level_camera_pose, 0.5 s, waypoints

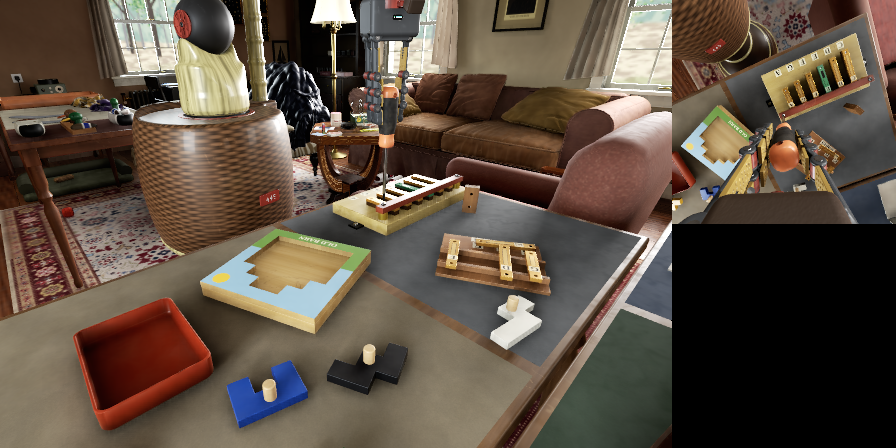R 93 105 706, 1 100 0, 93 -1 36, 35. Camera 348, -1 43 90, 100 1 0
R523526427501600500593499536035

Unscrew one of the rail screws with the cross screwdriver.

R524526426501600500566499425026
